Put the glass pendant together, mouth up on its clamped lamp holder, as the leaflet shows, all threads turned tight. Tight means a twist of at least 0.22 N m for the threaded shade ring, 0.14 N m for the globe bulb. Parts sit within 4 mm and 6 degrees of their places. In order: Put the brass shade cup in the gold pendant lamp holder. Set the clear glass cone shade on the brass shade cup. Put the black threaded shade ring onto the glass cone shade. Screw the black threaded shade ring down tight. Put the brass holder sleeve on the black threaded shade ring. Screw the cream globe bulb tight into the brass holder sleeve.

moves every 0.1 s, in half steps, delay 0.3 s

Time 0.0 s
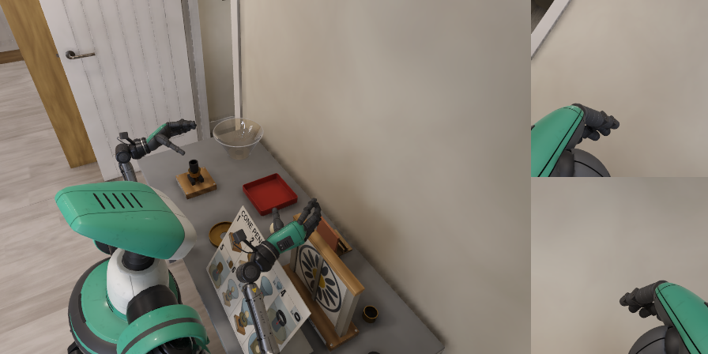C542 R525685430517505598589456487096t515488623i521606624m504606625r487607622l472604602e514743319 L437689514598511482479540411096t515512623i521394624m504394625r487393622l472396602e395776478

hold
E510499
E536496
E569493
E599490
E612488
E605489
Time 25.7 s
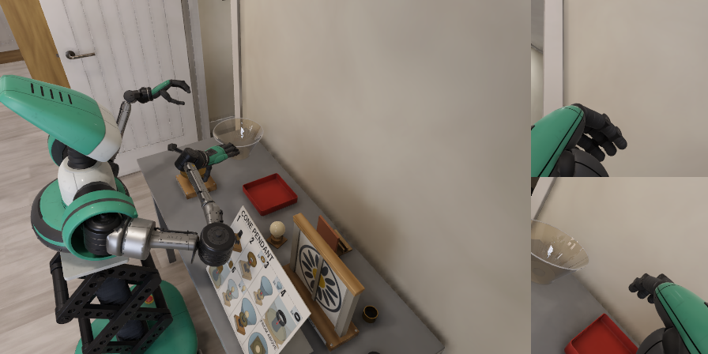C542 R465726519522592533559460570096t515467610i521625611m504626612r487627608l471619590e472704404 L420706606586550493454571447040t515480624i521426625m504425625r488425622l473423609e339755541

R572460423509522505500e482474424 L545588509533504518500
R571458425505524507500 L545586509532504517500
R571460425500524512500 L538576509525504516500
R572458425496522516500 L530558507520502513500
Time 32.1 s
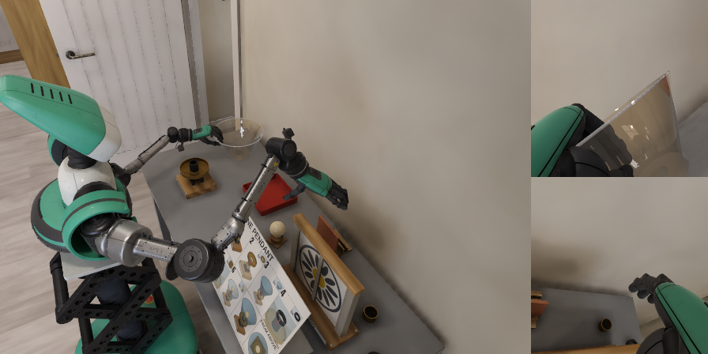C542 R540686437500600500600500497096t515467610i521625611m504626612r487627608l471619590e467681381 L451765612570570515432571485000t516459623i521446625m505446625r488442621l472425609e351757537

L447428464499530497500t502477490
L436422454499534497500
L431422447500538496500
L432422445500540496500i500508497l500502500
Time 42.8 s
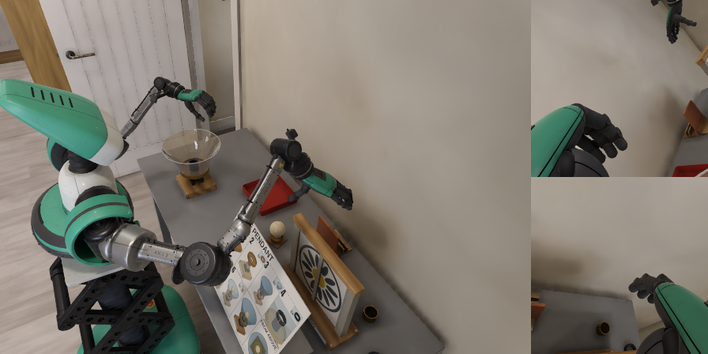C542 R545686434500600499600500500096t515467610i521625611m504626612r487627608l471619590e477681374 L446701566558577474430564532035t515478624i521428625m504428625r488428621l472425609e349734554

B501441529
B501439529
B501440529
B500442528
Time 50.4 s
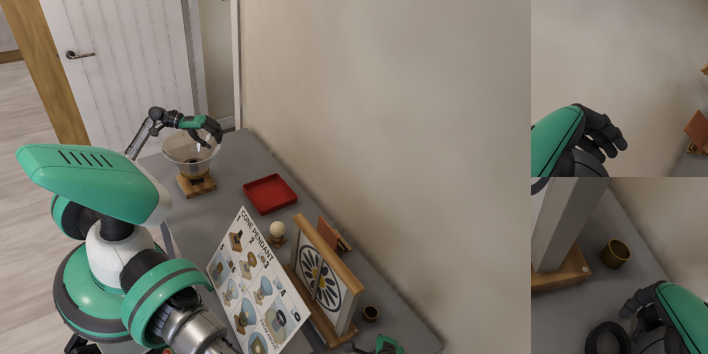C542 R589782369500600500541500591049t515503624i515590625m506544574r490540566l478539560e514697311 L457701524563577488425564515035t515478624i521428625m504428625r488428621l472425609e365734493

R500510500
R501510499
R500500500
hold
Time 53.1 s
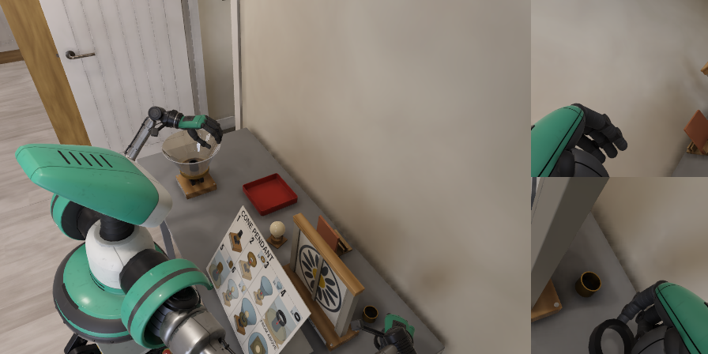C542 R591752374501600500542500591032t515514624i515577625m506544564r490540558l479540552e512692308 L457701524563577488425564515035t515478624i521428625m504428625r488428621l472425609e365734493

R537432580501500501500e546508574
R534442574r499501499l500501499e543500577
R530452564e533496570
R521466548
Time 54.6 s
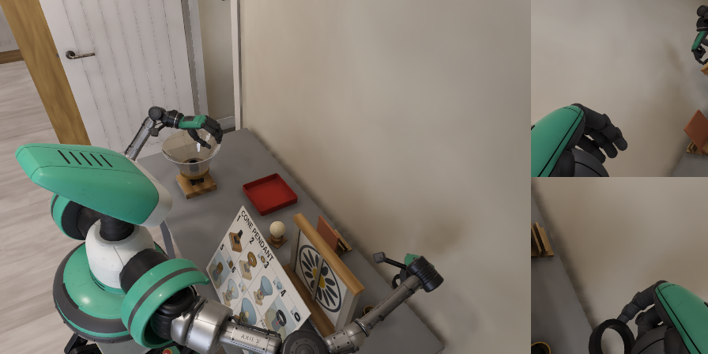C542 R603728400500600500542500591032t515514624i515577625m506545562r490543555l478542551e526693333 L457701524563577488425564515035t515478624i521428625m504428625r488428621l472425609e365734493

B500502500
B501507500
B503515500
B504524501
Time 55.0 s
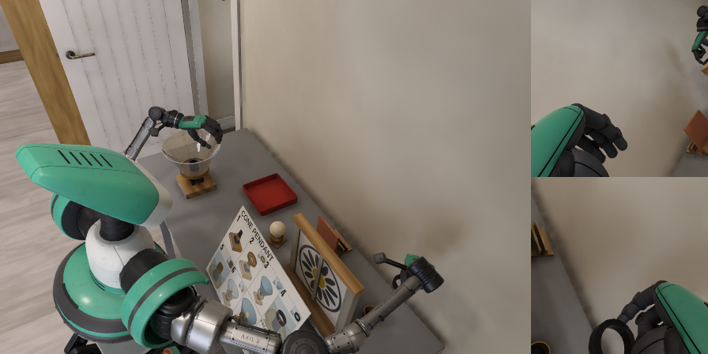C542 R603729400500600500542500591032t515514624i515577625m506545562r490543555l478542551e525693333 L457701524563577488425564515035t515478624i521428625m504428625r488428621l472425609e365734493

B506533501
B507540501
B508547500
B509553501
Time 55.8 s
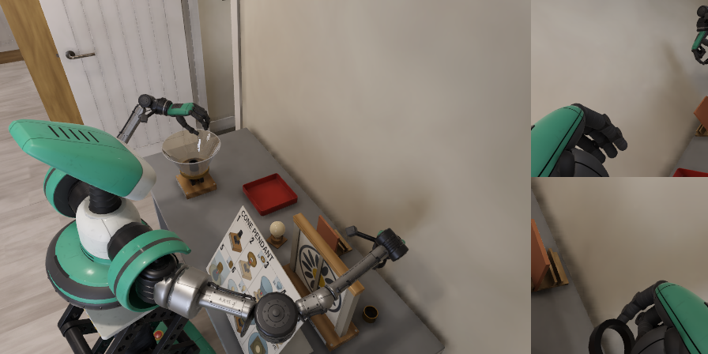C542 R584729430500600500542500591032t515514624i515577625m506545562r490543555l478542551e508693359 L438701553563577488425564515035t515478624i521428625m504428625r488428621l472425609e347734519

B512571502
B512572501
B512572501
B512571501
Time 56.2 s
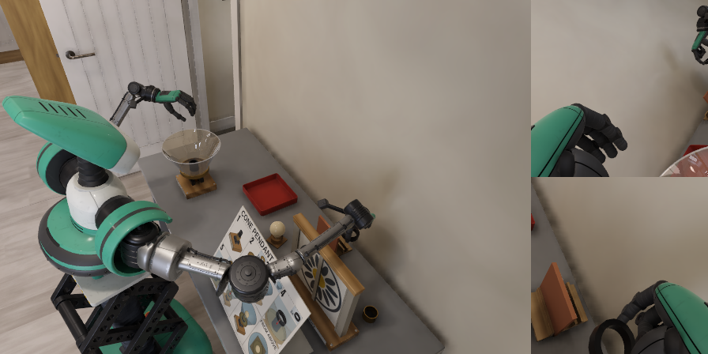C542 R567728456500600500541500591032t515514624i515577625m506545562r490543555l478542551e492693384 L420701579563577488425564514035t515478624i521428625m504428625r488428621l472425609e330734543

B512568502
B511565501
B511561501
B510556501
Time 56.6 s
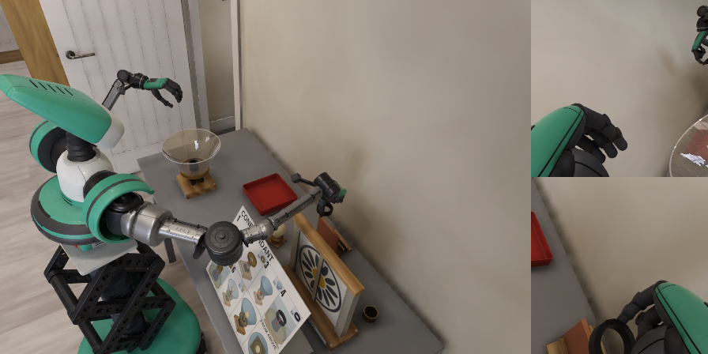C542 R550728481500600500541500591032t515514624i515577625m506545562r490543555l478542551e475693410 L402701604563577488425564514035t515478624i521428625m504428625r488428621l472425609e312734568

B509550501
B507543501
R501500496 B506536501
B505529501
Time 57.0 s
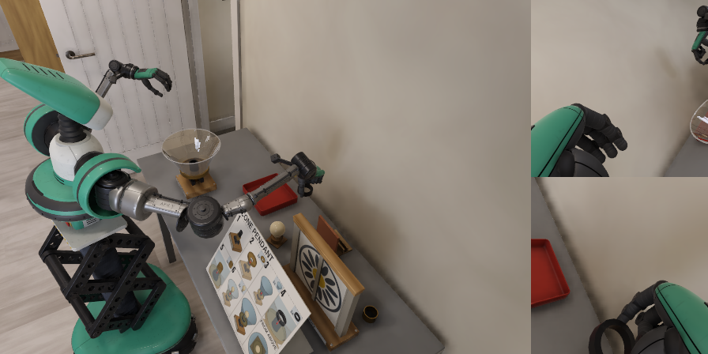C542 R538728499500600500541500591032t515514624i515577625m506545562r490543555l478542551e462693430 L390701621563577488425564514035t515478624i521428625m504428625r488428621l472425609e298734588

B504521500
B502513500
hold
hold
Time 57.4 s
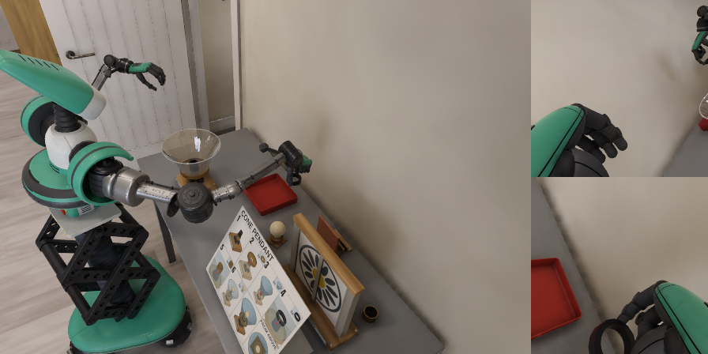C542 R531728510501600500540500591032t515514624i515577625m506545562r490543555l478542551e454693441 L382701632563577488425564514035t515478624i521428625m504428625r488428621l472425609e291734598

hold
hold
hold
hold
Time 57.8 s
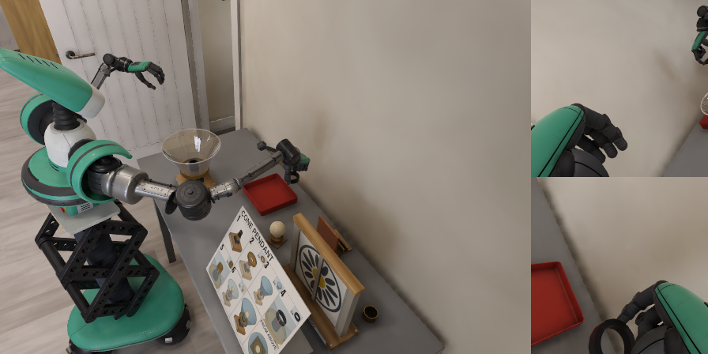C542 R530728511500600500540500591032t515514624i515577625m506545562r490543555l478542551e454693442 L382701632563577489424564514035t515478624i521428625m504428625r488428621l472425609e290734599

hold
hold
R490498504500498500500
R476494510500494500500
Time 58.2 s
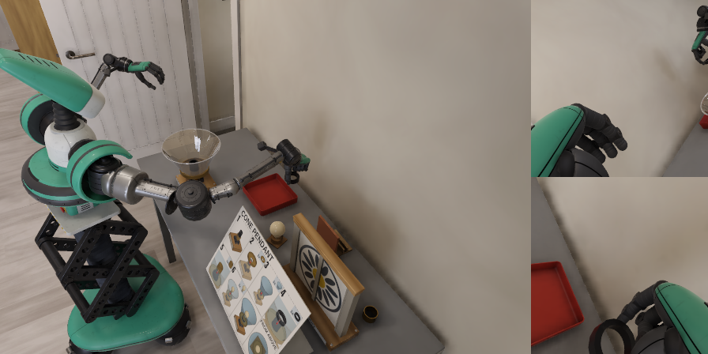C542 R530728511500600500540500591032t515514624i515577625m506545562r490543555l478542551e454693442 L382701633563577489424564514035t515478624i521428625m504428625r488428621l472425609e290734599

R453488522500490500500
R434482530500486500500
R417476539500480500500
R407472543500478500500
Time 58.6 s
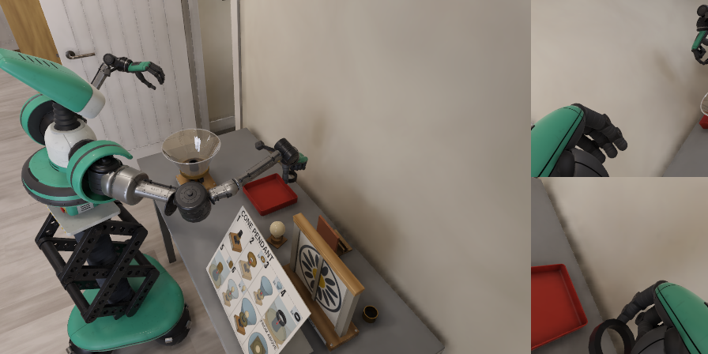C542 R525727513500600500537500593032t515514624i515577625m506545562r490543555l478542551e453693439 L382701632563577489424564514035t515478624i521428625m504428625r488428621l472425609e290734599

R401474546499478501500
R400476547500476503500
R400478547500476503500
R399480549501476501500e501490501
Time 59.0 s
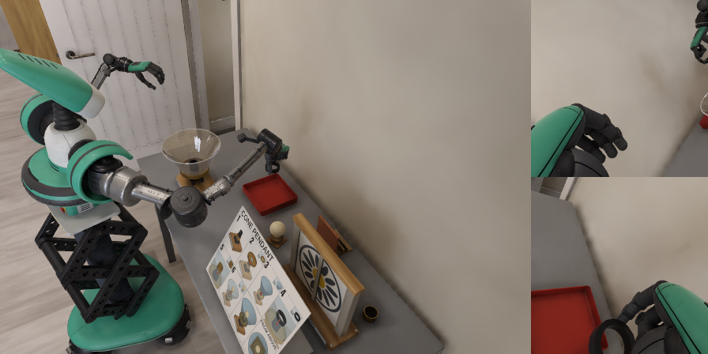C542 R507722522501600500523500597032t515514624i515577625m506545562r490543555l478542551e451693435 L382701632563577489424564514035t515478624i521428625m504428625r488428621l472425609e290734599

R399482549500476500500
R400484547500478500500
R399488549500478503500
R399492549500476503500
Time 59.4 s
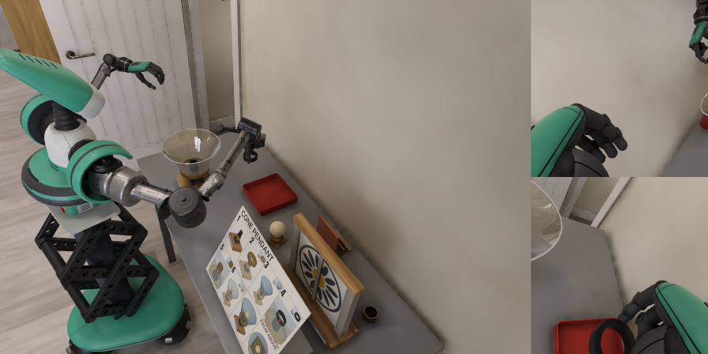C542 R483718533501600500504500600032t515514624i515577625m506545562r490543555l478542551e451692434 L382701632563577489424564514035t515478624i521428625m504428625r488428621l472425609e290734599

R400498547500476500500
R400502547500478500500
R400510547501478501500
R403520547501476501500e512506542
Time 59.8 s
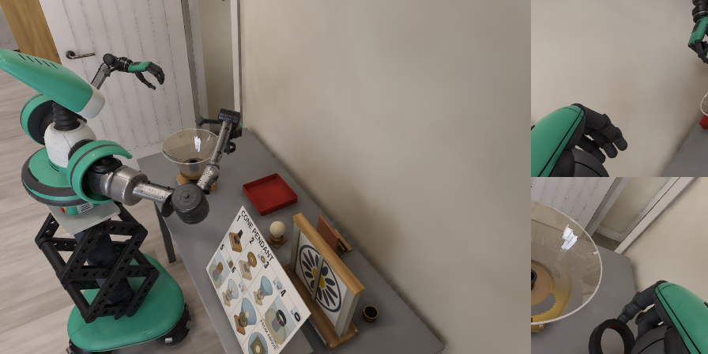C542 R461716543501600500487500599032t515514624i515577625m506545562r490543555l478542551e453692439 L382701632563577489424564514035t515478624i521428625m504428625r488428621l472425609e290734599

R407534546499476501500e512508545
R413548543500478500500
R425568536501478501500
R441582529501478501500
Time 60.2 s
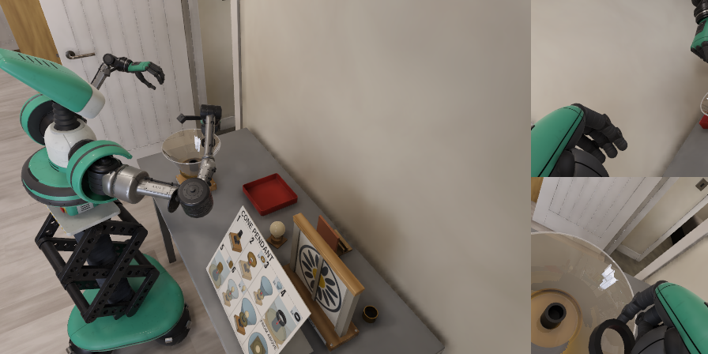C542 R443720552500600500472500596032t515514624i515577625m506545562r490543555l478542551e455694448 L382701632563577489424564514035t515478624i521428625m504428625r488428621l472425609e290734599

R462586519500480500500
R480578509500484500500
R492558503501490501500
R497538500
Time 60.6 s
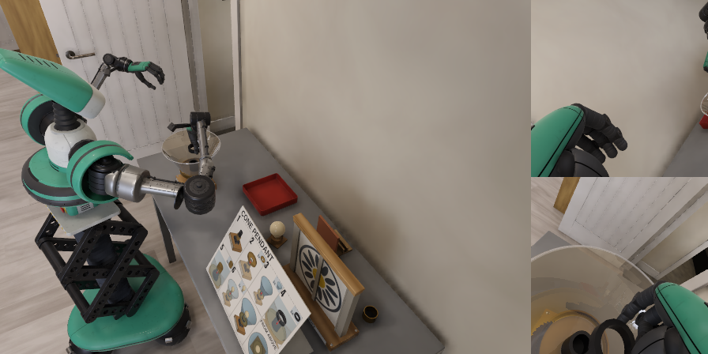C542 R430736558500600500458500591032t515514624i515577625m506545562r490543555l478542551e456700455 L382701632563577489424564514035t515478624i521428625m504428625r488428621l472425609e290734599

R500518500500498500500
hold
hold
hold
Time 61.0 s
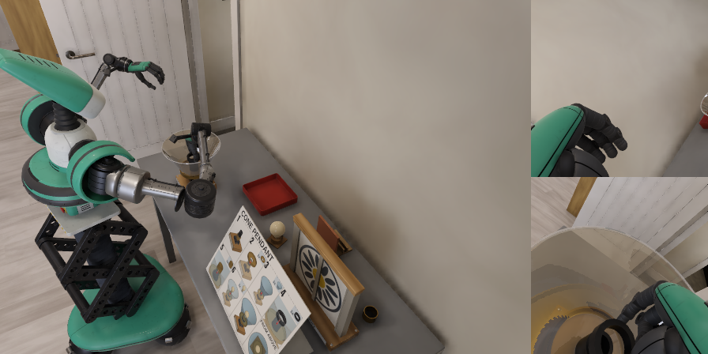C542 R429746558500600500453500588032t515514624i515577625m506545562r490543555l478542551e455704455 L382701632563577489424564514035t515478624i521428625m504428625r488428621l472425609e290734599

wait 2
R499502499
R496506499
R494510497
R494510497
R496510499
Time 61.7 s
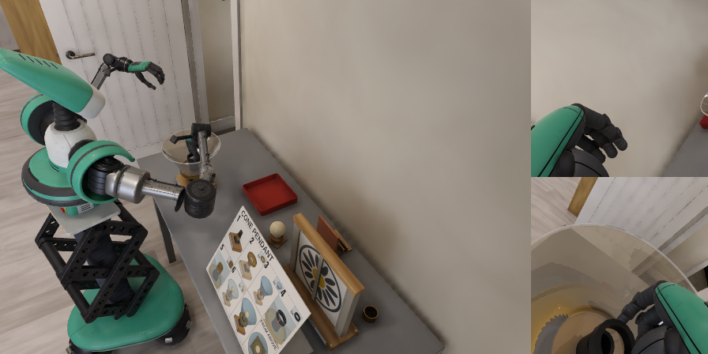C542 R429746558500600500453500588032t515514624i515577625m506545562r490543555l478542551e455704455 L382701632563577489424564514035t515478624i521428625m504428625r488428621l472425609e290734599

R497508500
R497508500
R499508501
R500506503
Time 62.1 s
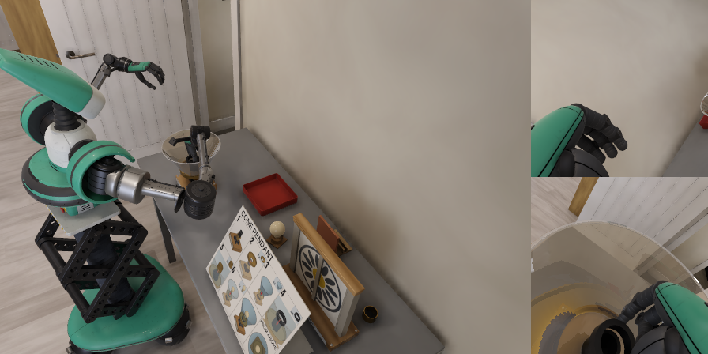C542 R428749558500600500453500588032t515514624i515577625m506545562r490543555l478542551e455705455 L382701632563577489424564514035t515478624i521428625m504428625r488428621l472425609e290734599

R500506503
R500508500
R500510497e500496497
R500510497
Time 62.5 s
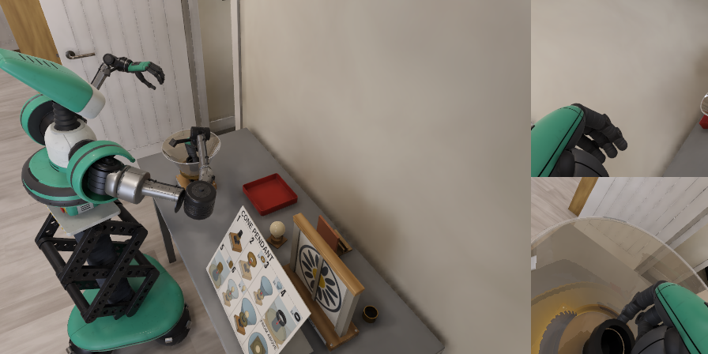C542 R428750559500600500453500588032t515514624i515577625m506545562r490543555l478542551e455706455 L382701632563577489424564514035t515478624i521428625m504428625r488428621l472425609e290734599

R500514500
R500498500
hold
hold
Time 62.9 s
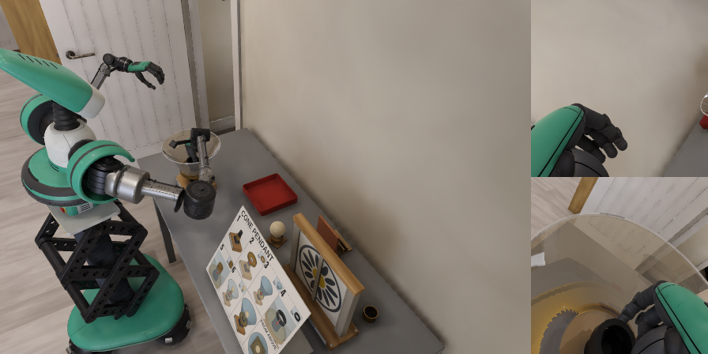C542 R428751559500600501453499588032t515514624i515577625m506545562r490543555l478542551e455705455 L382701632563577489425564514035t515478624i521428625m504428625r488428621l472425609e290734599

R500500500
hold
hold
hold
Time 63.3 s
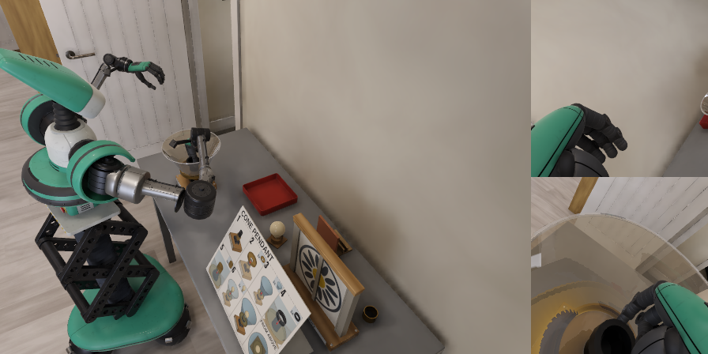C542 R428751558500600500453500588032t515514624i515577625m506545562r490543555l478542551e455705455 L382701633563577489424564514035t515478624i521428625m504428625r488428621l472425609e290734599

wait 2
R500502500
hold
R500500500
R499500501
hold
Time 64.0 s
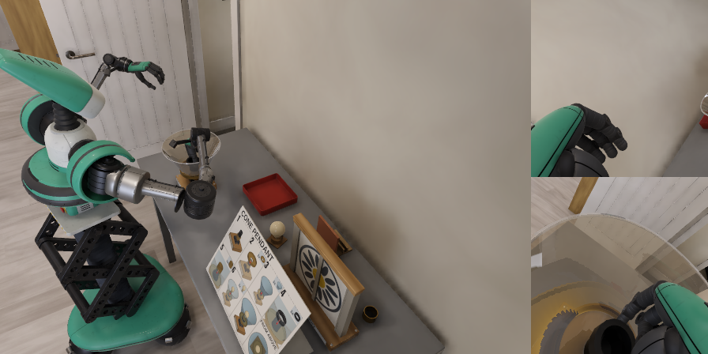C542 R428751558500600500453500588032t515514624i515577625m506545562r490543555l478542551e455705455 L382701632563577489424564514035t515478624i521428625m504428625r488428621l472425609e290734599

hold
hold
R500500500
R500504500
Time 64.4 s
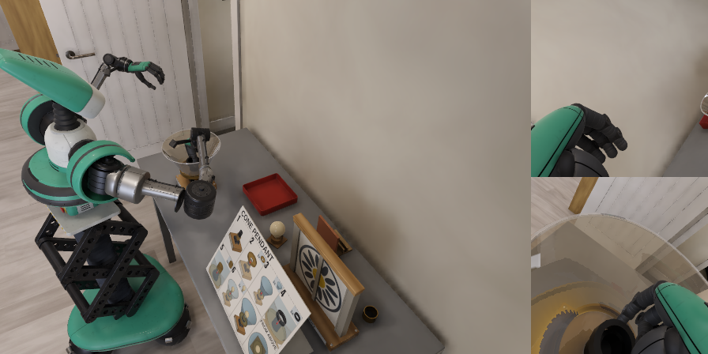C542 R428751559500600500453500588032t515514624i515577625m506545562r490543555l478542551e455705455 L382701632563577489424564514035t515478624i521428625m504428625r488428621l472425609e290734599

R500508500
R500510500
R500510500
R500510500
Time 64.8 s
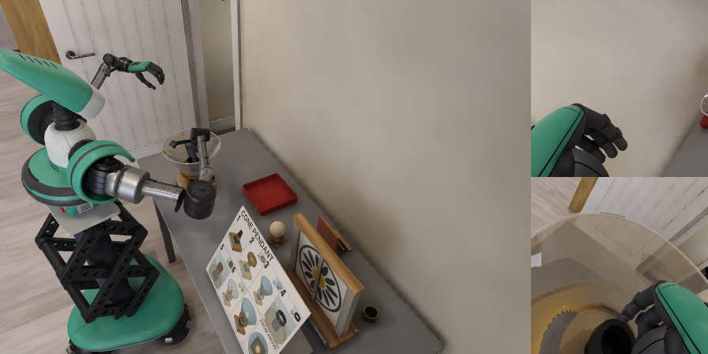C542 R428752559500600500453500588032t515514624i515577625m506545562r490543555l478542551e455706455 L382701632563577489424564514035t515478624i521428625m504428625r488428621l472425609e290734599

R500512500
R500512500
R500512500
R500510500
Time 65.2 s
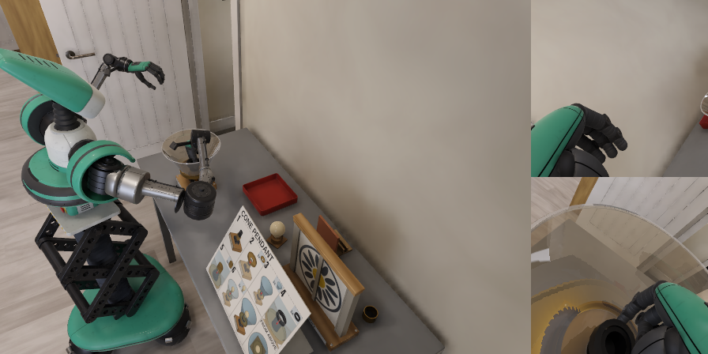C542 R428754559500600500453500588032t515514624i515577625m506545562r490543555l478542551e455706455 L382701632563577489424564514035t515478624i521428625m504428625r488428621l472425609e290734599

R500510500
R500510500
R500512500
R501512499
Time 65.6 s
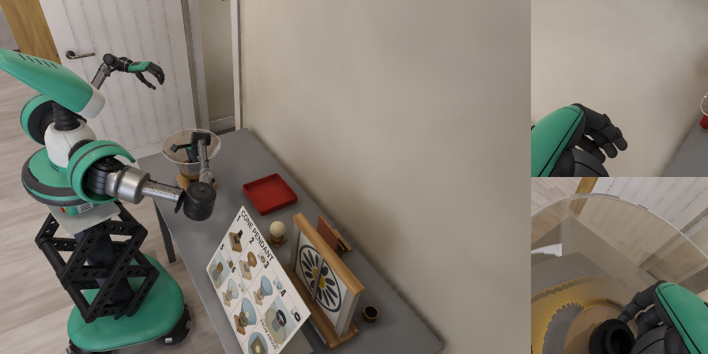C542 R428757559500600500453500588032t515514624i515577625m506545562r490543555l478542551e454707455 L382701632563577489424564514035t515478624i521428625m504428625r488428621l472425609e290734599

R500512497
R500500500
R500498500
hold
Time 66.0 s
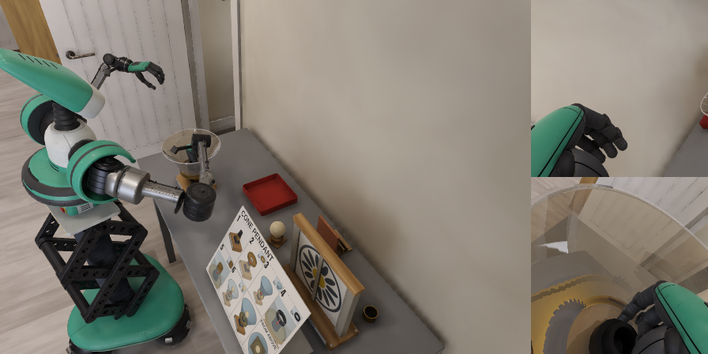C542 R428758559500600500453500588032t515514624i515578625m506545562r490543555l478542551e454708455 L382701632563577489425564514035t515478624i521428625m504428625r488428621l472425609e290734599

hold
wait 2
R501500499500538500500
R501502499500574500500
R500502497500590500500
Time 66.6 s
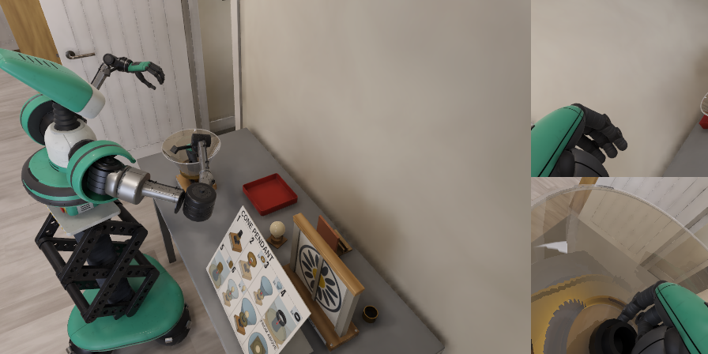C542 R428758559500600500453500588032t515514624i515578625m506545562r490543555l478542551e454708455 L382701632563577489424564514035t515478624i521428625m504428625r488428621l472425609e290734599

R500502497500592500500
R501504499500594500500
R501504499499594499500
R501504499497594500500
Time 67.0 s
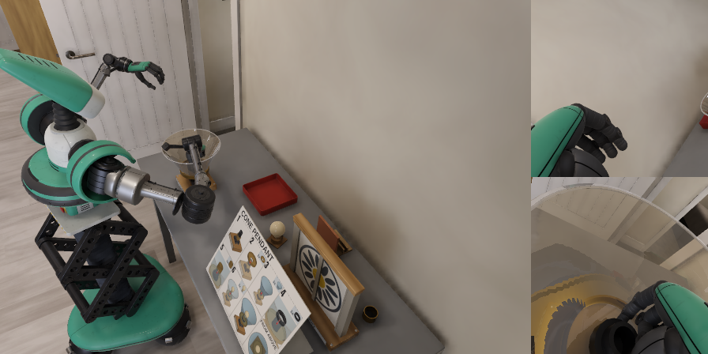C542 R428758559500600500509500600032t515515624i515579625m506545562r490543555l478542551e454709453 L382701632563577489425564514035t515478624i521428625m504428625r488428621l472425609e290734599

R501504499497594500500t502513498i501486498
R503506497497594500500t500505500i500495500e486532585
R503506497497588500500t499500500i500501500
R501504496497556500500t499499500i500502500
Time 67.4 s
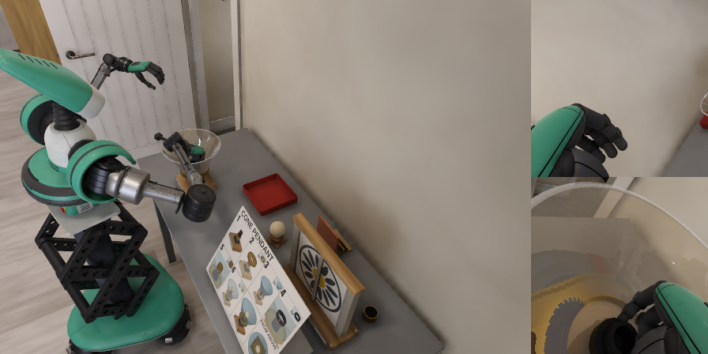C542 R428758559499600501569500572032t515515624i515578625m506545562r490543555l478542551e452716464 L382701632563577489424564514035t515478624i521428625m504428625r488428621l472425609e290734599

R500504497499516499500t500499500i500502500
R500500500499462499500t500498500i500502500
R500500500499420499500t500495500i500505500m500499502r500499501l500499501
R499498499500402500500t500494500i500506500m500499506r500499502l501497503e519458412
